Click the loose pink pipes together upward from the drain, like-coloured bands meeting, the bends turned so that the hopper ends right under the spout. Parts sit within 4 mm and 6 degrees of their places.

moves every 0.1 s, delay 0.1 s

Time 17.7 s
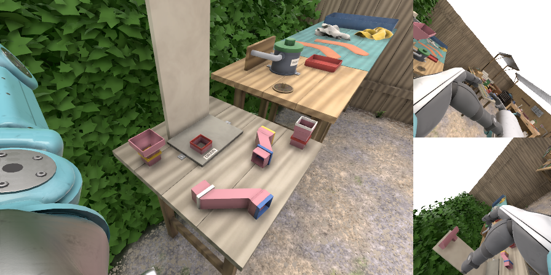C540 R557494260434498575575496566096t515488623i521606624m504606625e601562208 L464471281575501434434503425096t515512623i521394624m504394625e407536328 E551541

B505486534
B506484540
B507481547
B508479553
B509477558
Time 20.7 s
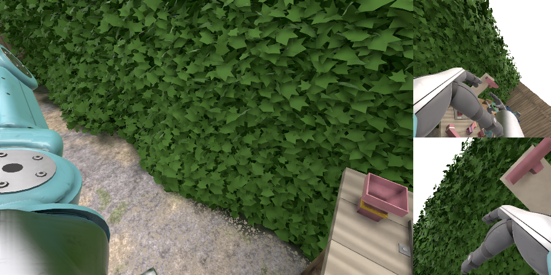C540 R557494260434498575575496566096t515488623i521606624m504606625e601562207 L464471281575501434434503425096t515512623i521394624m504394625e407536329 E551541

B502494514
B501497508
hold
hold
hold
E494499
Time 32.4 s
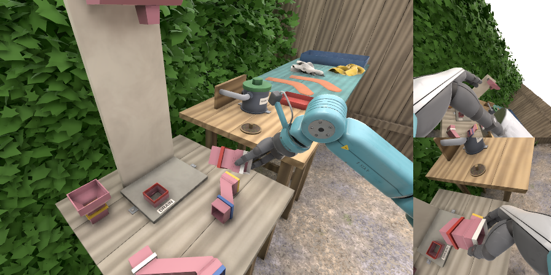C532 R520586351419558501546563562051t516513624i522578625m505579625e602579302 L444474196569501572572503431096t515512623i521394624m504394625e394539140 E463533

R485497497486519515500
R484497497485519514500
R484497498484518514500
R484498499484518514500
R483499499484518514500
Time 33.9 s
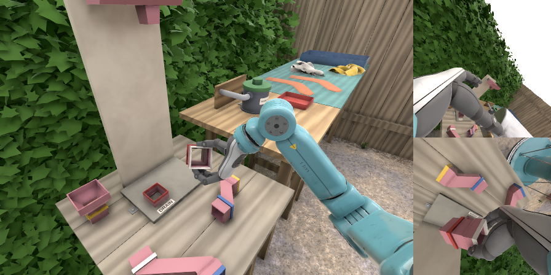C532 R491583352420527554493585448050t517513624i522578625m505578625e576593312 L444474196569501572572503431096t515512623i521394624m504394625e394539140 E463533

R475503504478514508500e468509504
R475503504478514507500e467508504
R474504504477514507500
R473504505477514505500
R473504506477514504500
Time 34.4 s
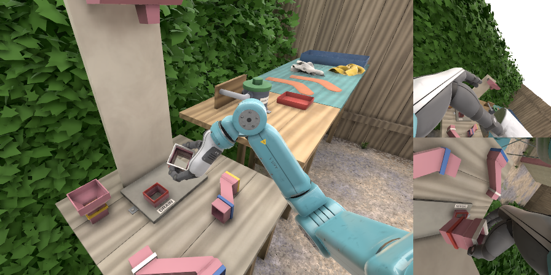C532 R478585354431541560466555424050t517513624i522578625m505578625e559597314 L444474195569501572572503431096t515512623i521394624m504394625e395539140 E463533

R472505506476513503500
R472506507476512502500
R471506507476512500500
R472506507476511499500
R474507507478510499500
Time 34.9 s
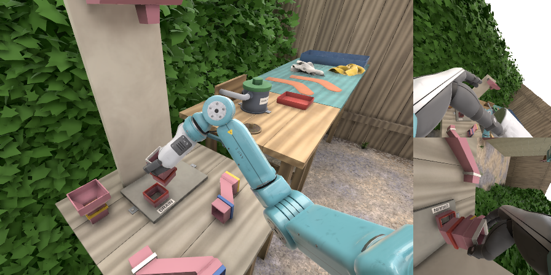C532 R462590358445568549445514418050t517513624i522578625m505578625e539593317 L444474195569501572572503431096t515512623i521394624m504394625e395539140 E463533

R478510506482509499500
R487515504489506500500
R495517502
R499513500499500500500
R500505500500500500500
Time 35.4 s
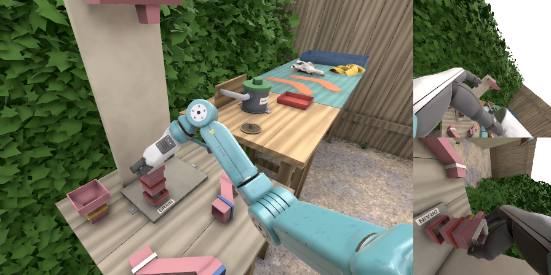C532 R455597359450576540438500422050t517513624i522578625m505578625e534593317 L444474195569501572572503431096t515512623i521394624m504394625e395539140 E463533

hold
hold
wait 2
R500501500
R500502501501499499500
R500504501e497501499
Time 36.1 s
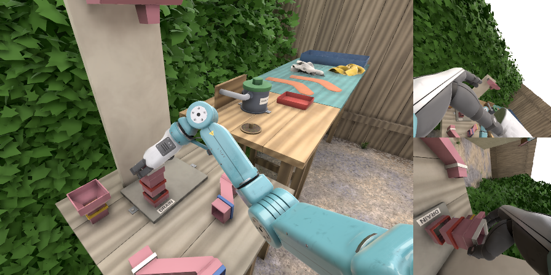C532 R455597359449576540438500422050t517513624i522578625m505578625e534593316 L444474195569501572572503431096t515512623i521394624m504394625e395539140 E463533

R500505501
R500508500t505558473m500477493
R501509500
R501511500
R500512500
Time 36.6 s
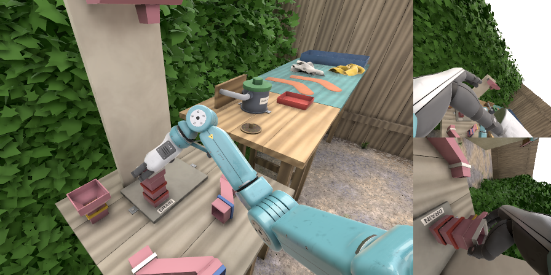C532 R455601359450576541439502421050t516513624i522578625m504578625e534594315 L444474195569501572572503431096t515512623i521394624m504394625e395539140 E463533

R500514500
R500515500
R500514500500500499500
R501514500499500499500
R501516500498500498500
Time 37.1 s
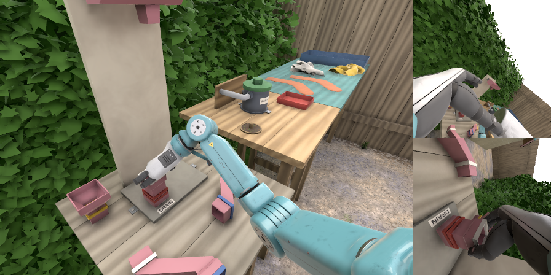C532 R455607359450576541438502421051t515513624i521578625m504579625e535597314 L444474195569501572572503431096t515512623i521394624m504394625e394539140 E463533

R501519501
R500520501498500497500
R500521501
hold
hold
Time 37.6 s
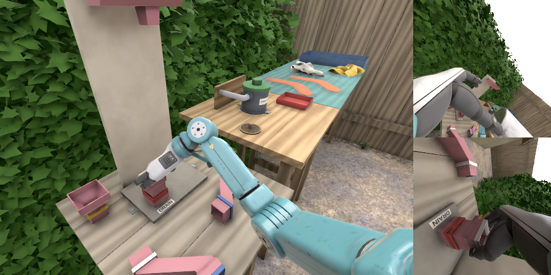C532 R455608360450576540437500422051t512513624i520578625m503579625e535597314 L444474195569500572572503431096t515512623i521394624m504394625e394540141 E463533

R500514502500499497500
R499508502
R499500502500499498500
R499493501501499499500
R499492501
hold
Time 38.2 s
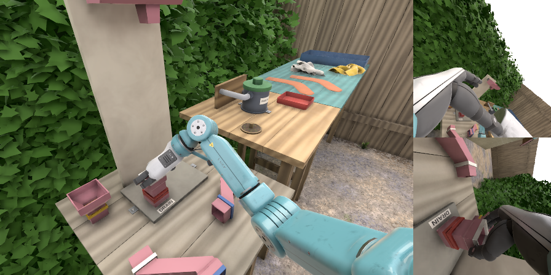C532 R456607359450577540438501422051t515513624i521578625m504578625e535596314 L444474195569501572572503431096t515512623i521394624m504394625e395539140 E463533

hold
hold
R500497500t502548484i498469491m500482495
R500499500500500500500t500517498i499489499m500494499
R500499500t500499500i500501500m500501500
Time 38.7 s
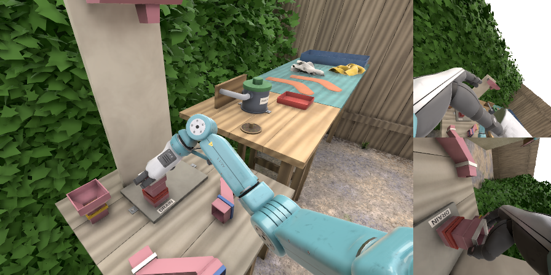C532 R455607359450577540439502421051t516513624i521578625m505578625e535596314 L444474195569501572572503431096t515512623i521394624m504394625e395539140 E463533

R501498500t500499500m500501500
R503495498t500499500i500502500m500502500e499502498
R507490494t500499500i500502500m500502500
R510486491t500495499i500505500m500505500
R512483490t499491499i500510500m500510500
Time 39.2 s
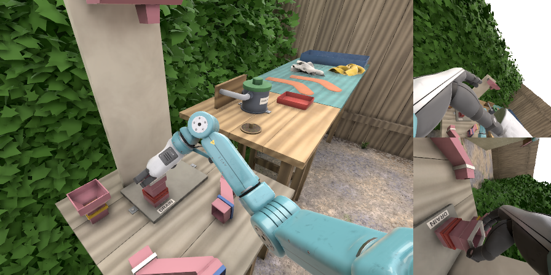C532 R457603358450577540439502421058t517509624i522582625m505582626e535596314 L444474195569501572572503431096t515512623i521394624m504394625e395539140 E463533

R512482490t499489500i500514500m500514500
R511484491i499511500
R507491494t499497501i499504500m500505500
R502497498t499501500i499499500m500499500
hold
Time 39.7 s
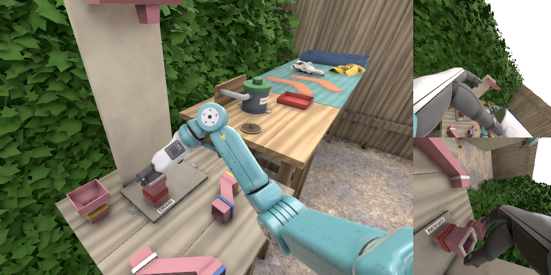C532 R462596353451577540438502421083t515498624i521596626m505596626e539597314 L444474195570501572572503431096t515512623i521394624m504394625e395539140 E463533

Rt500501500
E502501
E518507
E541518
E560527
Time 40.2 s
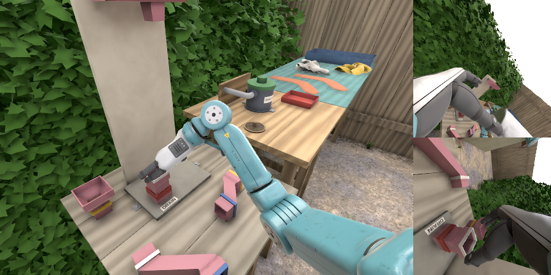C533 R467596355452577542436502424080t515499624i521595626m505594626e542596313 L443474198572501569569503428096t515512623i521394624m504394625e391539144 E466534

E561527
E542519
hold
hold
hold
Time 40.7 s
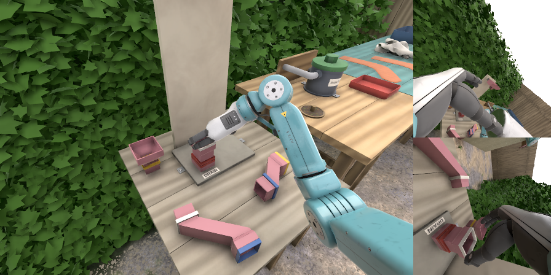C540 R498593360463577552419502441080t515499624i521595626m505594626e561594301 L438471212587501550550503414096t515512623i521394624m504394625e375536173 E479540

hold
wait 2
R503495496 L500505509494504496500t500497501i500503501m500503500
R506490492 L500510519488508491500t500492501i500508501m500509500
R511489489 L500514526484511487500t500488501i500511501m500512500
R514490488 L500516530481513484500t500488500i500512500m500512500
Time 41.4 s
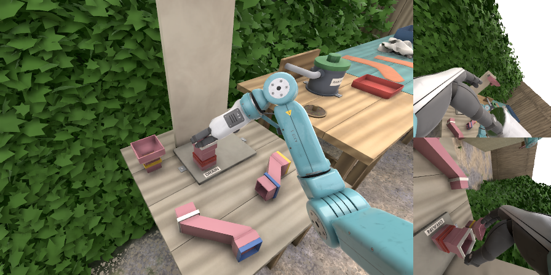C540 R501590357464577552419502441080t515499624i521595626m505594626e563594301 L438474218590498543543489410091t515506624i521401626m504400625e373539178 E480540

R519495487 L501518532479514483500t500489500i500511500m500512500
R523501487e526503491 L501519533478514483500t500489500i500511500m500511500
R527504486e530503488 L501519532477514482500t500484500i500509500m500506500
R528505486 L502520531477514482500t500498500i500500499m500501500
R528506486 L502521530478513482500t500495500i500504500m500503500
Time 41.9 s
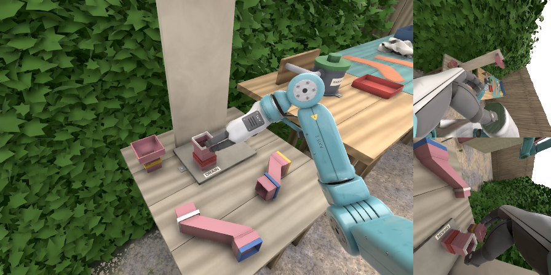C540 R511589351464577553419502442080t515499624i521595626m505594626e573595297 L438482232595482524512449415058t515489625i521417626m504415625e371545186 E480540

R527506486e532501484 L502521529478513482500t500503500i501500500m500502500
R528506486e533499483 L503520527477513482500i500501500
R528505486 L504521525477512482500
R526505487 L504522523477511481500
R525505488 L504522522477511481500
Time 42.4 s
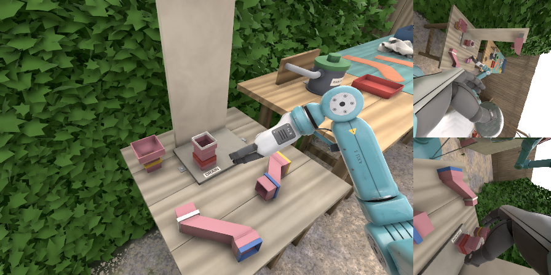C540 R526592344464577553419502441080t515499624i521595626m505594626e587597288 L439492247589457514471422444056t515489625i521418625m504417625e371556195 E480540

R523505489 L505522521476511482500
R521505489 L506523519476510482500
R518504491 L507523518476510482500
R515503492e512498488 L507523517476510482500
R512503494e514495490 L507523517475509482500
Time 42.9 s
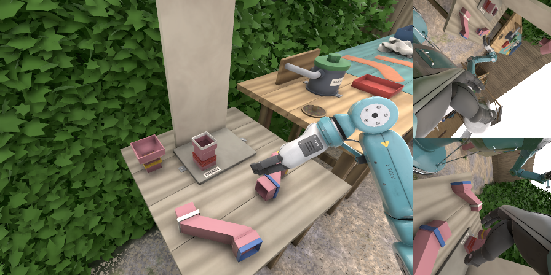C540 R538595338463577552419502441080t515499624i521595626m505594626e595598280 L441503258572435522435425488057t515489625i521418625m504417625e374569199 E480540

R510502495e514495491 L508523515475509482500
Re508497495 L508523514475509483500
R502500499 L509524514475509483500
L510524513475509484500
L511524512474510484500
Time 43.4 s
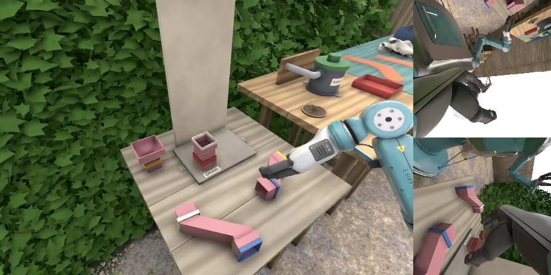C540 R542595336464577552419502441080t515499624i521595626m505594626e600596276 L444516267554427543416455529057t515489625i521418625m504417625e379580198 E480540

L512525511474510484500
L512525510474509484500
L513525510474509485500
L514525509473509485500
L515526508473509485500
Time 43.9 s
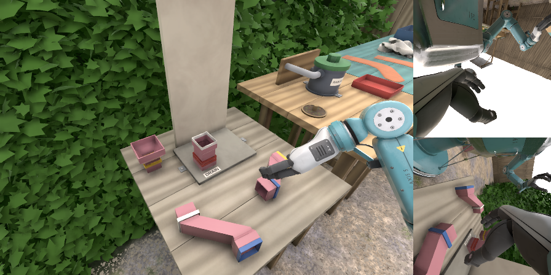C540 R542595336464577552419502441080t515499624i521595626m505594626e600596276 L450529274542439567417503555057t515489625i521418625m504417625e385588195 E480540

L516526507473510486500
L517526507473510486500
L518526506473510487500
L519526505473510487500
L520526505472509488500
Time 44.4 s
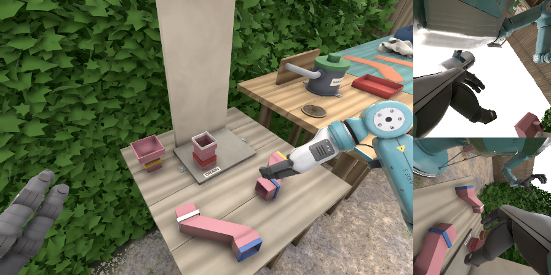C540 R542595336464577552419502441080t515499624i521595626m505594626e600596276 L459544279542465584435552555057t515489625i521418625m504417625e390594192 E480540

L521527505471509488500
L521528505471509488500
L521529506471509489500
L521530508471508490500
L520531509470506491500
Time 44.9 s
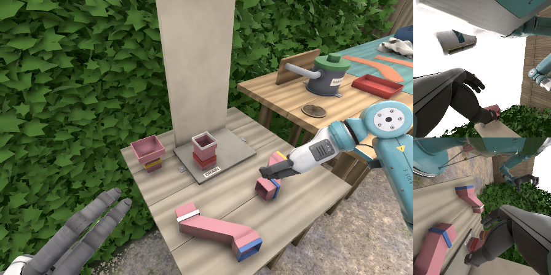C540 R542595336464577552419502441080t515499624i521595626m505594626e600596276 L470560282552499585459587526057t515489625i521418625m504417625e394598192 E480540

L519533511470505492500
L518534515469504494500
L516535519468502495500
L513536523468500496500
L510536526469498496500
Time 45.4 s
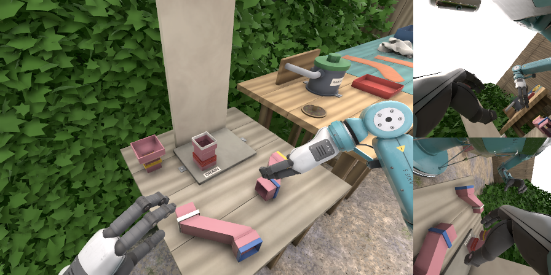C540 R542595336464577552419502441080t515499624i521595626m505594626e600596276 L481580289561535571474593476057t515489625i521418625m504417625e398601198 E480540

L507535530469496498500
L505533531468495499500
L504530531468495499500
L504527530468495498500e517503536
L505522526468497498500e515499538
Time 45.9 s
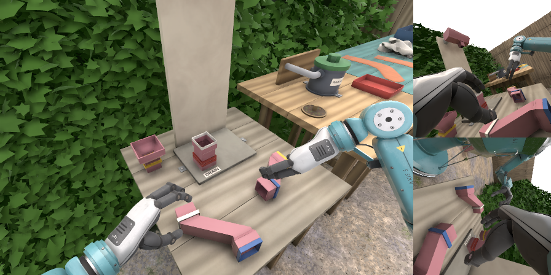C540 R542595336464577552419502441080t515499624i521595626m505594626e600596276 L484599303561566544482566427057t515489625i521418625m504417625e404605213 E480540

L507517520468499497500e511493540
L511510512469502496500
L515506506471505495500
L520508500476506496500
L523513497482505496500
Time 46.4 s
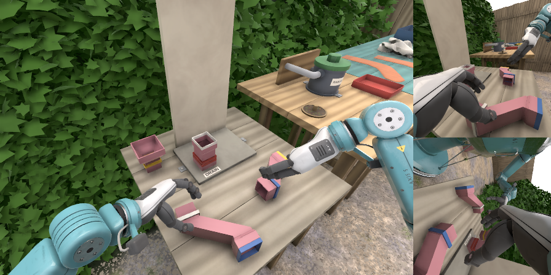C540 R542595336464577552419502441080t515499624i521595626m505594626e600596276 L490607311566575502484516403057t515489625i521418625m504417625e410601233 E480540

L522516496490503498500
L517515497
L509510498
L503504499500500500500
hold
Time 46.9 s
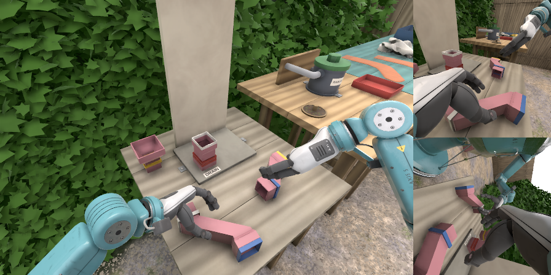C540 R542595336464577552419502441080t515499624i521595626m505594626e600596276 L499614309569571485479500402057t515489625i521418625m504417625e416602238 E480540

hold
L500499500
hold
L503503499t500496500i500505500m500505500
L509509498
L514515497t500496500i500505500m500505500
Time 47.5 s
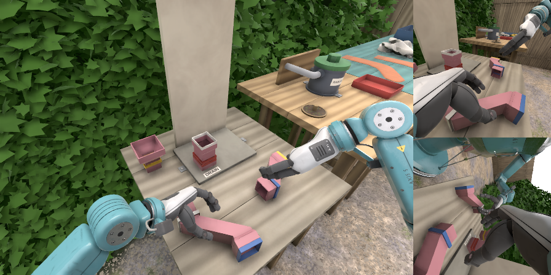C540 R542595336464577552419502441080t515499624i521595626m505594626e600596276 L500615308569571485479500402053t515487625i521420625m504420625e417602238 E480540

L517518496t500496500i500505500m500505500
L517518496t500496500i500505500m500505500
L514515497t500496500i500505500m500505500
L509509498t500496500i500504500m500505500
Lt500495500i500504500m500505500
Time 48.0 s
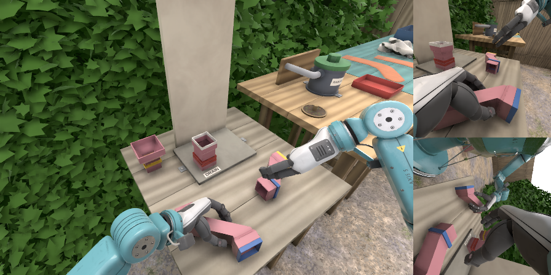C540 R542595336464577552419502441080t515499624i521595626m505594626e600596276 L508623307569571485479500402039t515482625i521428625m504427625e423606236 E480540

L500501500t500495500i500504500m500505500
L500500500t500495500i500504500m500505500
Lt500495500i500504500m500505500
Lt500499500i500504500m500501500
Lt500498499i500501500m500501499
Lt502476493i499513496m500508497
Lt505456480i499526489m500515493
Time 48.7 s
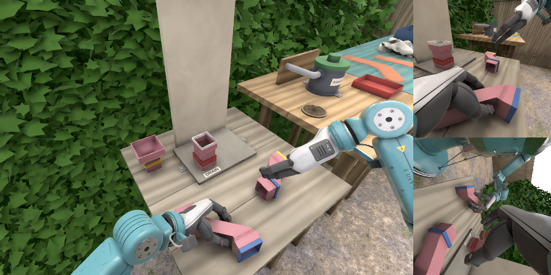C540 R542595336464577552419502441080t515499624i521595626m505594626e600596276 L509624307569571485479500402029t516477625i521434626m504433626e424606236 E480540

Lt508445467i499536481m501521490
Lt507447468
R500496495499499502500t500505500i500495500m499495500 L500494500m500522490
R499489486497497505500t500511500i500489500m499489500 L500485500i499536481m499522490
R499481476496495509500t500501500i501500500m500500499 L499475501499500498500
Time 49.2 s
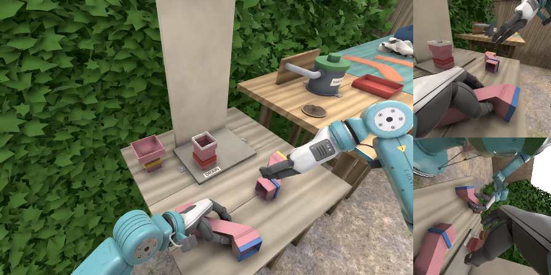C540 R542595335463577552419500441078t515500624i521593626m504593626e600596276 L509623306569571485479500402024t516473624i521434625m505434625e424606236 E480540

R499475470495493512500t501516500i500491500m500495499e506500490 L498468503497500495500
R498472466494492513500t500501500i500498500m500497500e510497488 L496468504494500491500
R497471464494491514500t500503499m500495500e507499489 L495471506491500488500
R497470463494491515500t500509499i500494500m500496500e500505490 L494476507489500486500
R497470463494491515500t502530494i500481497m500491498e495509491 L493477508489500485500
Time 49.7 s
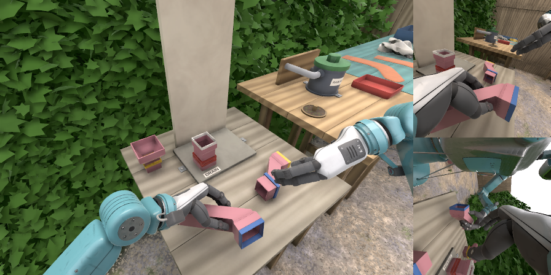C540 R540580317439570537431476432059t515510624i521585626m504584625e603597270 L507606308578558479479493403024t516473624i520434625m502435625e422603241 E480540

R496470463494492515500t500502500i500499500m500498500 L493477508489500484500e496496505
R496471463494492516500t499489501i500506500m500502501 L494477507490500484500e493493506
R495472464494492516500m500504501 L494478507490500485500e493493505
R493472465495492516500 L494478507489500485500
R490475468497492517500 L494479507489500485500
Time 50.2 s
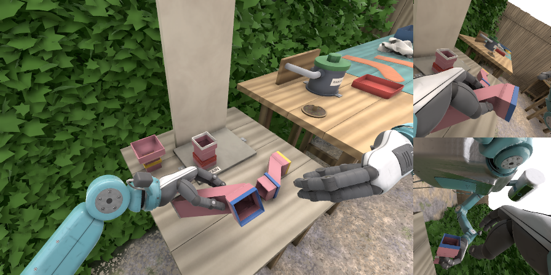C540 R538565299419555522449454427053t515514624i521582625m504582625e600601265 L505594312590532471475483405024t516473624i520434625m502435625e420600243 E480540

R487478473499493517500 L495479506489500485500
R483490488503496514500 L495479506489500485500
R479508510509500508500 L495479506489500485500e504500502
R479521528513503502500 L496478507489500485500e499497503
R482528536513505496500 L496478507489500485500e499497504
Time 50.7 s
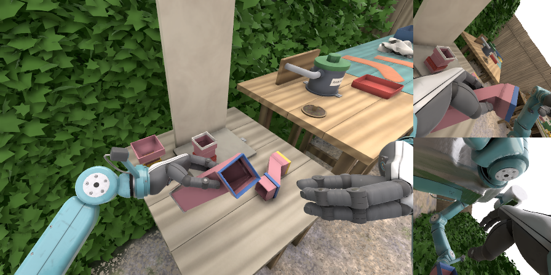C540 R530557290407533515468446422057t515511624i521583625m504583625e590608263 L502582315595499468469472409024t516473624i520434625m502435625e422600244 E480540

R481529536511506494500 L496479506490500486500
R475528533509505495500e485503511 L496481505492500487500t506448468
R470523527506503496500e482504510 L497484504493500490500
R469518519e482504508 L497488503494500492500
R472514513 L499492501496500495500
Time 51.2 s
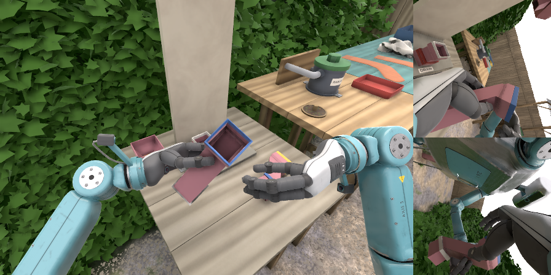C540 R515572308410534528460464416057t515511624i521583625m504583625e580610269 L499570318590469470460465415024t516473624i520434625m502434625e425600246 E480540

R476510509 L500497501
R484506506
R493503502
hold
hold
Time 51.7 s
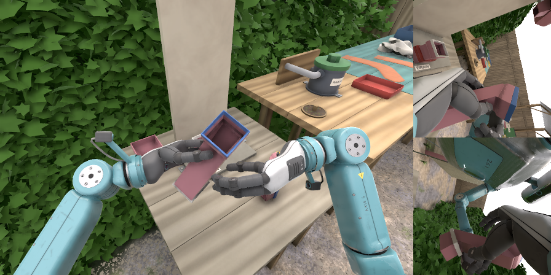C540 R507576311411535528459464416057t515511624i521583625m504583625e576611271 L499568319589466471459465416024t515473624i520434625m502434625e425600246 E480540

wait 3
R501500500
Lt505448468i500537480
hold
hold
R492503503500501500500t500506500i500495500m500495500
R484506506
